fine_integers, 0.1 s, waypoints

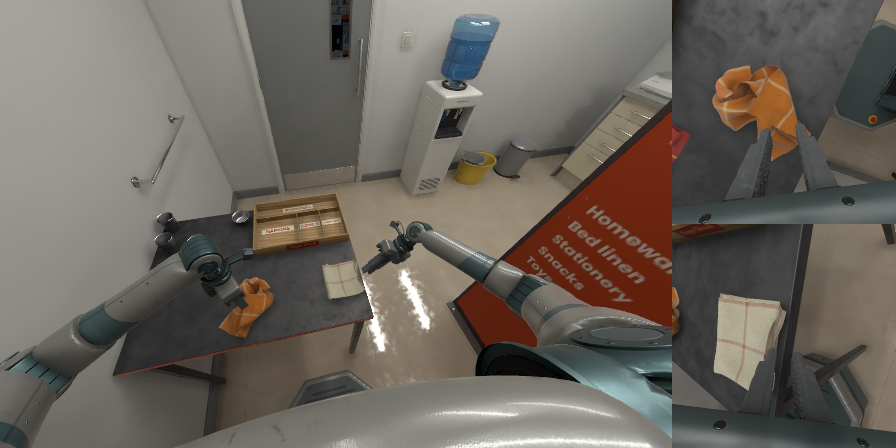R 522 -229 830, 0 62 -79, -1 -79 -62, 20. L 447 219 947, 0 0 -100, -87 -50 0, 31. Base. Head -12 50. Camera 130 -16 1634, 62 -13 -77, -21 -98 0
52241,-22866,83023,-24751,98,-25,1975,44662,21915,94729,27141,-15760,-48,3084,0,0,0,-2088,8767

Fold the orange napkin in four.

52198,-22519,84679,-24833,104,-17,1975,44698,22009,94595,27658,-14825,-63,3084,-36,-10,-13,-2088,8767
